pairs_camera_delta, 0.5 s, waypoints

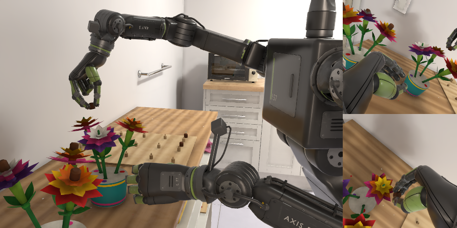R -216 -29 870, 27 96 3, -96 26 10, 8, tips 15 34 124, 24 56 125, 6 58 125, -10 43 56, -22 42 51. L -56 130 692, -36 19 91, 93 10 35, 11, tips 15 -34 124, 21 -60 125, 4 -60 125, -12 -60 122, -28 -62 109. Base. Camera 419, 1 -97 -23

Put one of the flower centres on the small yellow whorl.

R: position x=-22 y=+12 z=-32 rotation rx=-2.5 ry=-8.4 rz=-2.4 grip=-8 thumb thumb_x=+1 thumb_y=+9 thumb_z=-2 index index_x=-1 index_y=-4 index_z=-1 middle middle_x=+0 middle_y=-4 middle_z=-2 ring ring_x=+0 ring_y=+0 ring_z=+0 little little_x=+0 little_y=+0 little_z=+0 | L: position x=+0 y=+0 z=-1 grip=-1 thumb thumb_x=+0 thumb_y=+0 thumb_z=+0 index index_x=+0 index_y=+0 index_z=+0 middle middle_x=+0 middle_y=+0 middle_z=+0 little little_x=+0 little_y=+0 little_z=+0 | base forward=+0 left=+0 turn_left=+0.0
